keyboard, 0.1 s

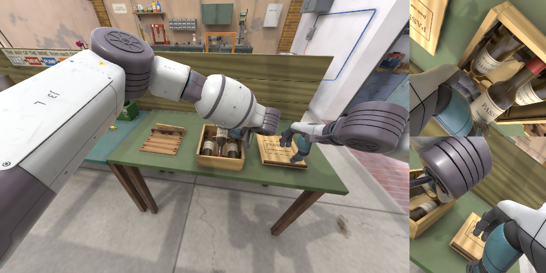R 327 375 369, 0 99 10, 4 -10 99, 54, tips 21 21 153, 34 95 155, 9 96 154. L 103 416 567, -75 24 62, -55 -74 -38, 47, tips 22 -24 153, 34 -92 155, 10 -91 154. Base. Camera 553, 0 63 77, 100 0 0

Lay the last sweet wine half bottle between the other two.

L> a1 f5 k1 e2 l3 x15
